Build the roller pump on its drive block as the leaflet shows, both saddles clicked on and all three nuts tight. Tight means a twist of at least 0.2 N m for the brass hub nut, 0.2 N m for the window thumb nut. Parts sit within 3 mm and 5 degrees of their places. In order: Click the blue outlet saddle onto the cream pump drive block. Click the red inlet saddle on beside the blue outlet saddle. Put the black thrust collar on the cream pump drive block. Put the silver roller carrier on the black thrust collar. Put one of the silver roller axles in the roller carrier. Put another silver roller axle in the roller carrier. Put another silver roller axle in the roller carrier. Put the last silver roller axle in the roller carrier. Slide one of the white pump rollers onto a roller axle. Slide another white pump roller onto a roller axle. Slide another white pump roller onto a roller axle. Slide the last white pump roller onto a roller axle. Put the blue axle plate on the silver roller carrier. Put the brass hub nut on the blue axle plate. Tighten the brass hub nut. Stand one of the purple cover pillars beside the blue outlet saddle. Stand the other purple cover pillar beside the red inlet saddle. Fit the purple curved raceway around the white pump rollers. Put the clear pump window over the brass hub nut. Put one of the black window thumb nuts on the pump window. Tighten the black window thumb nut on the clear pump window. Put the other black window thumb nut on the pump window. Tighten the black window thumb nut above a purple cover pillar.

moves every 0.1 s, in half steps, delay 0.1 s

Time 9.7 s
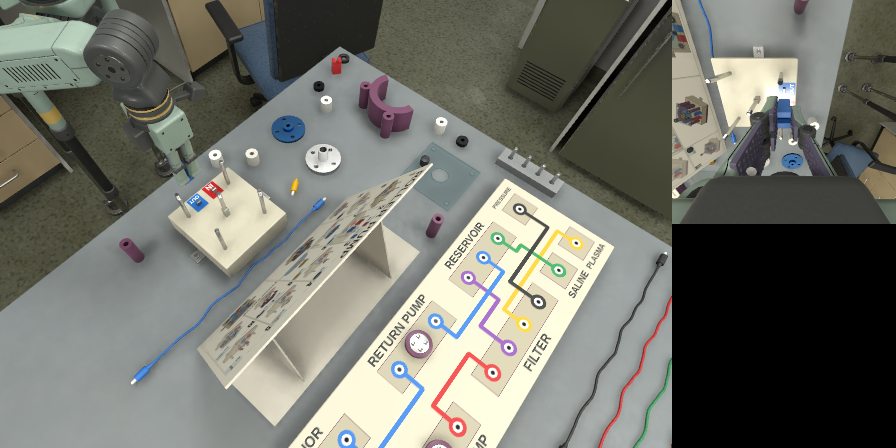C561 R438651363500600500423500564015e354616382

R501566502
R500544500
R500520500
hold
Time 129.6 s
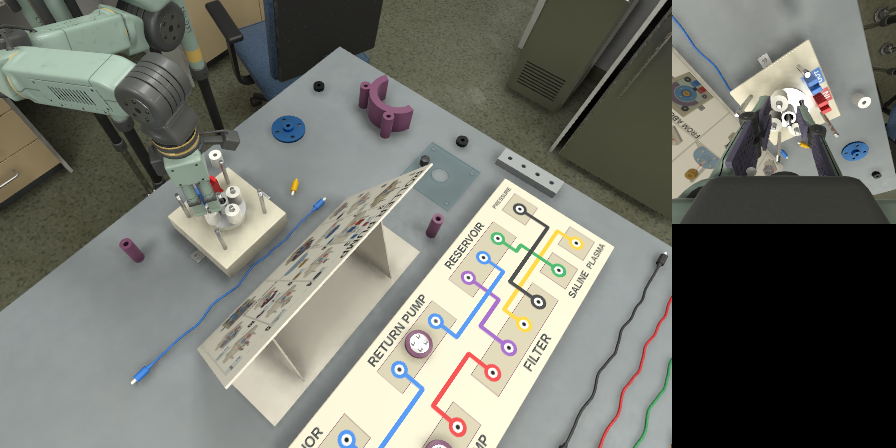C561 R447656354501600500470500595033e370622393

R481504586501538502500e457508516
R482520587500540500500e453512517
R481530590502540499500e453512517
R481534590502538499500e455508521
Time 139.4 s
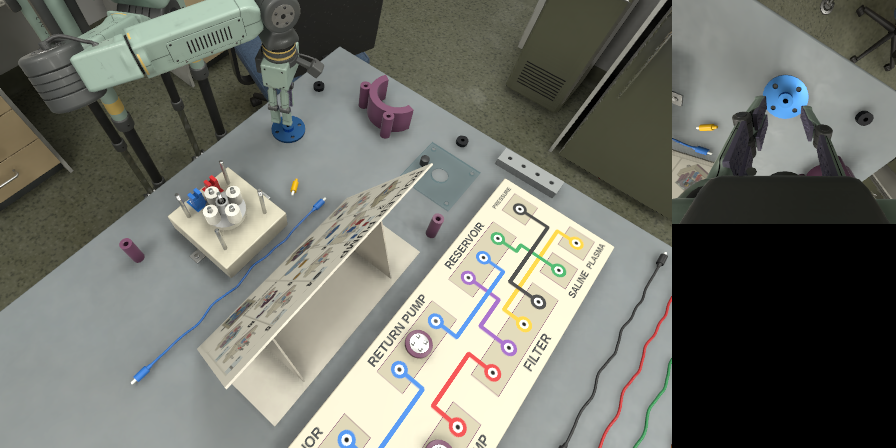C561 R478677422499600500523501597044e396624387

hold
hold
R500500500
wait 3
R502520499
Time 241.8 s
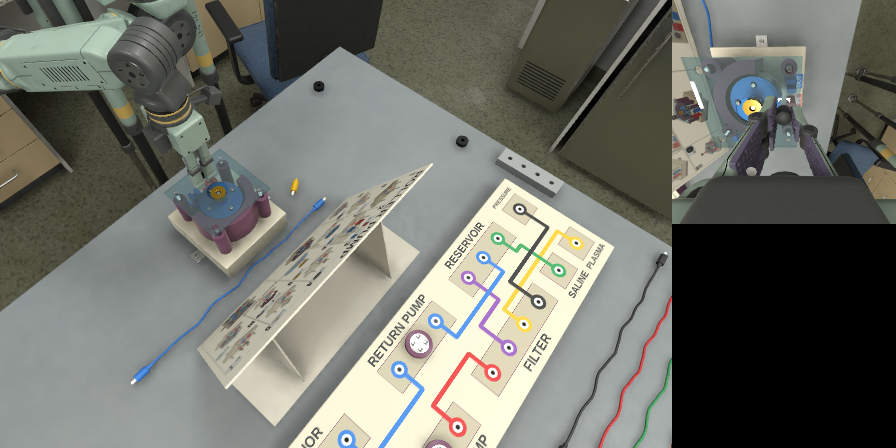C561 R444655364500600500424500566018e364624394

R500520500
R500516500
R500508500
hold
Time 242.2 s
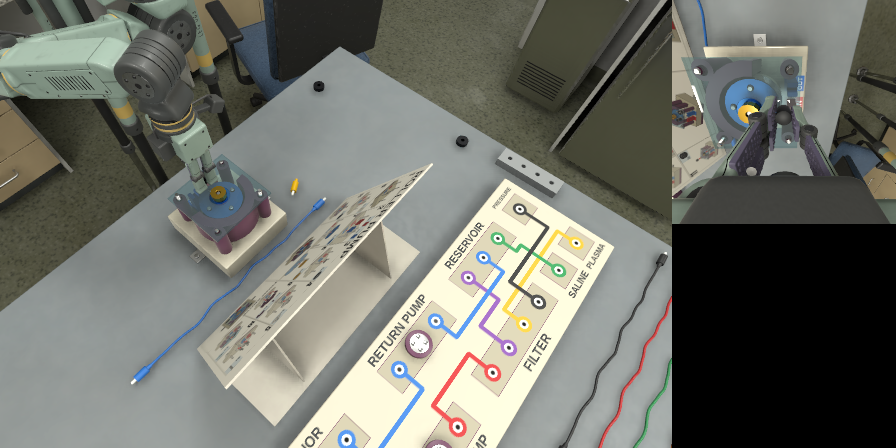C561 R444659364500600500424500565018e363627393

hold
hold
R500500500502500499510
R500500500502500499509
hold
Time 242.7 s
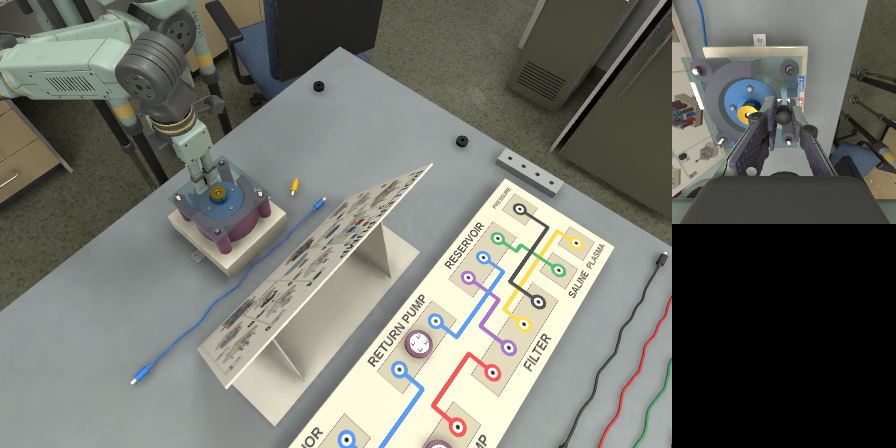C561 R444659364500600500424500565020e363627393

hold
hold
hold
R500478500
R505458502499498498500
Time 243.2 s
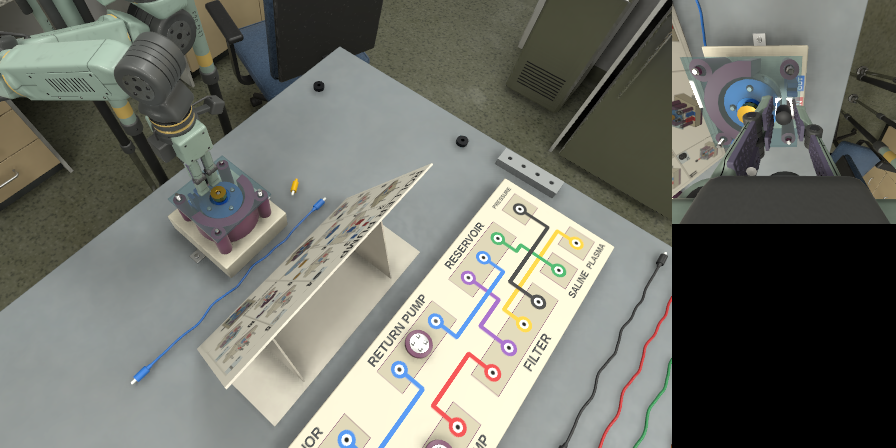C561 R444659364500600501424500565027e363627393

R526444511497490499500
R552446522497480499518
R578470531499470498500
R593500535499464498500
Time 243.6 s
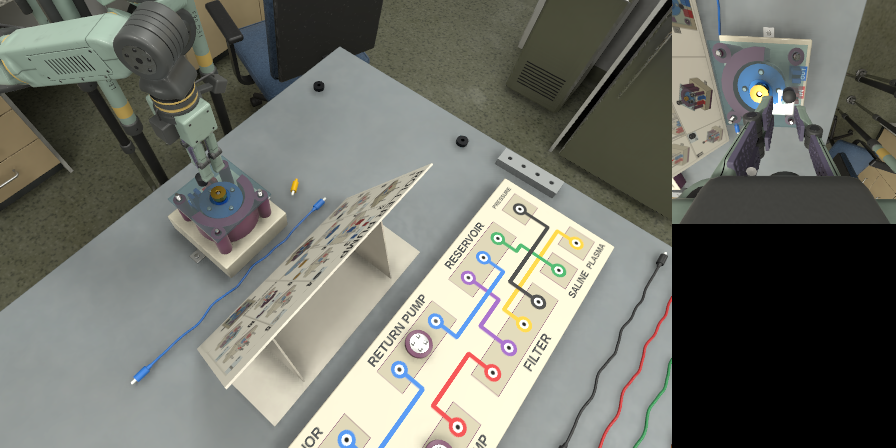C561 R449649367501600500420501560027e369622393

R598518538497462497500
R600522539497462497500
R599522539497462497500
R600524539497462497500
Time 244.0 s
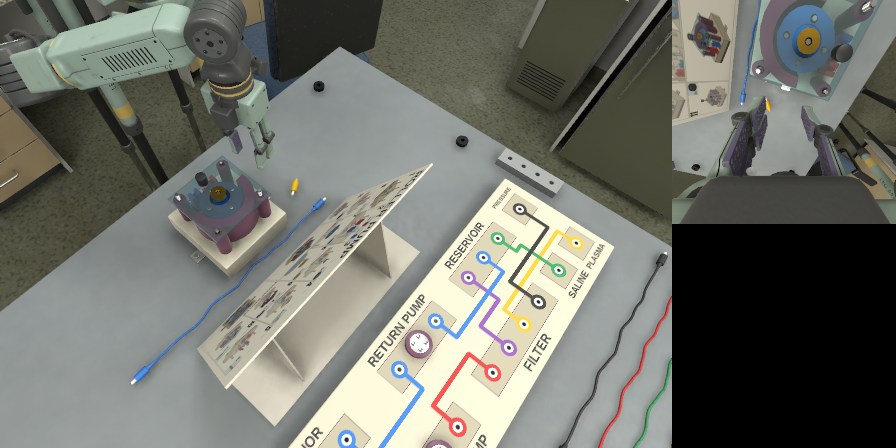C561 R470651374503600499407503536045e385622387

R600524539496460495500
R598524538497462497500
R598522538497462497500
R599522539497462497500
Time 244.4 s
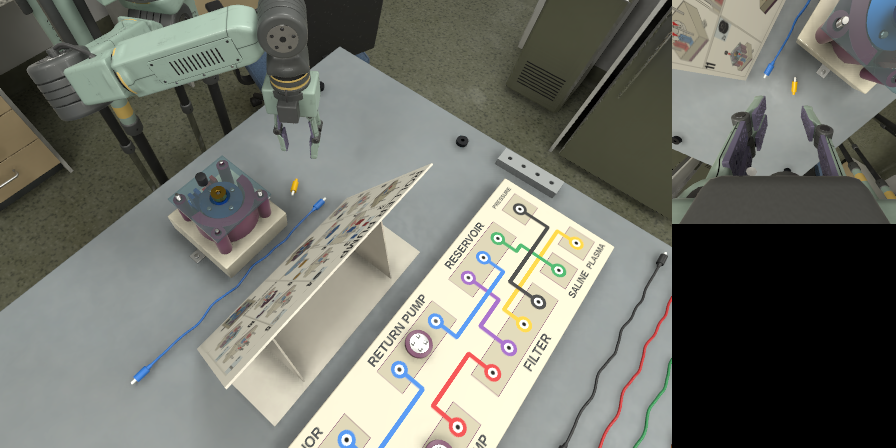C561 R491656382505600497400505508045e403624383

R600522539496462495500
R598522538496462495500
R598522538495462498500
R600524539495462498500
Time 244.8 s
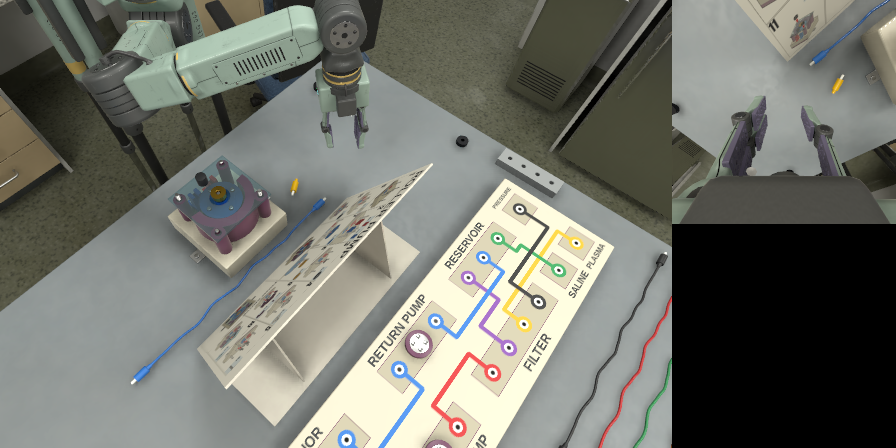C561 R509660390507600497402506483045e422626383

R600524539494462496500
R595522536494462496500
R598520538495462498500
R600522537495462498500
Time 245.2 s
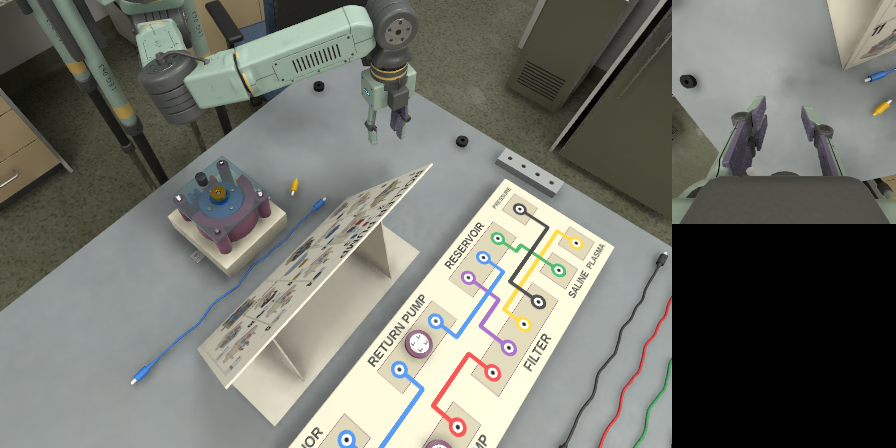C561 R533665399509599495412506453045e442629388

R600522539494462496500
R598522538492462497500
R600522537492462497500
R597522536493462499500
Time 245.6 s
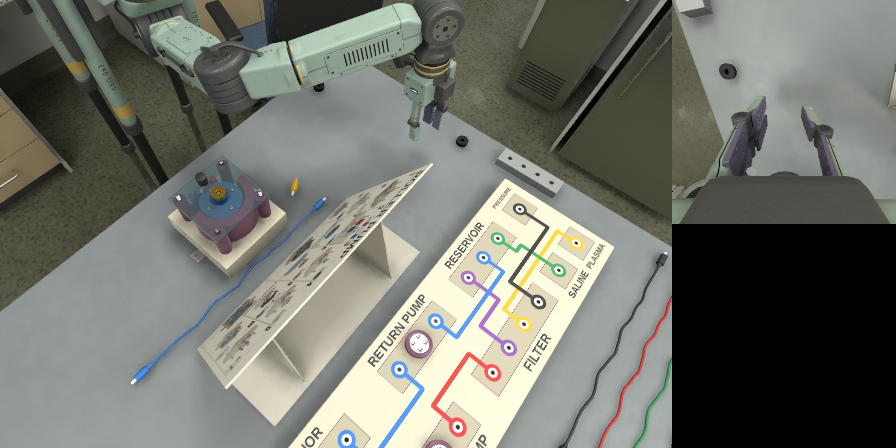C561 R554670407511599494429504430045e461632399

R592524533493464499500
R581526529495470498500
R558526519497480497500
R534522508497490497500
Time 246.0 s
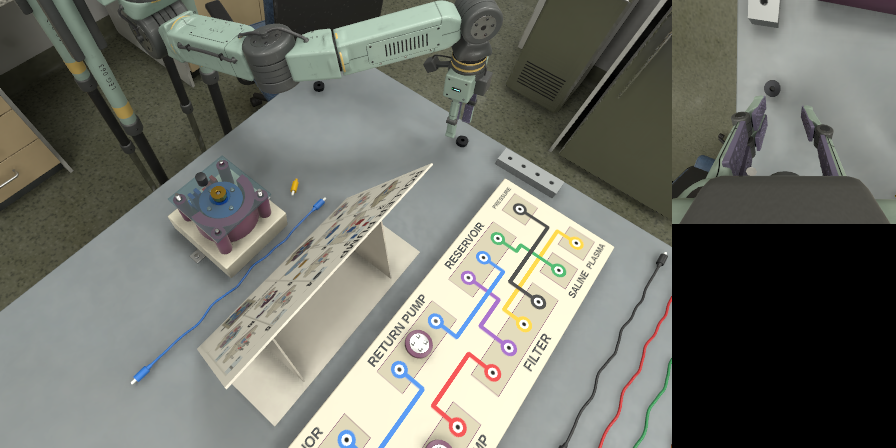C561 R574675415513599493449501414045e478636415

R512512497
R503504497
hold
hold
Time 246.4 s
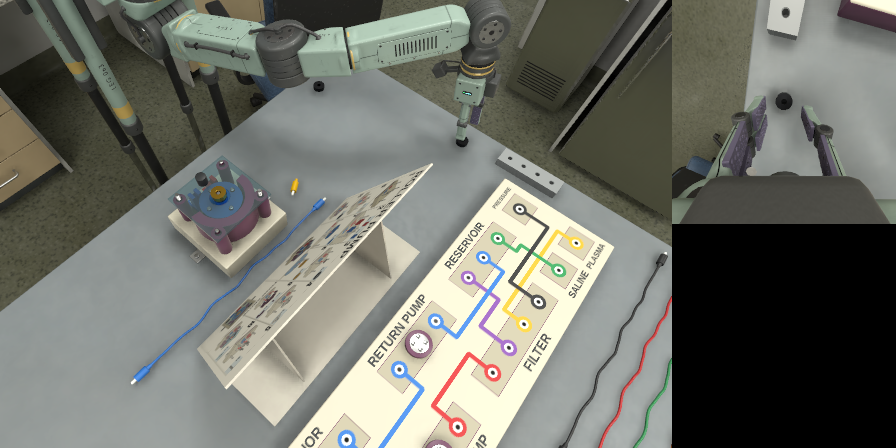C561 R578678416514599493453500412045e481637419

R500500500
hold
hold
R502510499
R504524498500498500500
